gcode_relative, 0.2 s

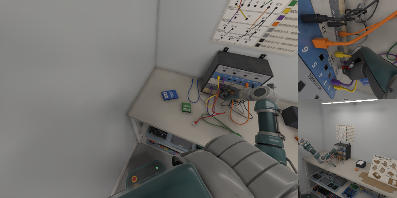R 363 -629 127, 99 4 -15, -14 -9 -99, 0, tips 15 39 124, 16 57 126, 7 45 63, -10 43 56, -22 42 51. Base. Camera 116 -32 632, 54 -21 -82, -37 -93 0

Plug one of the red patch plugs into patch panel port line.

M100 (index) -0.2 0.0 1.0
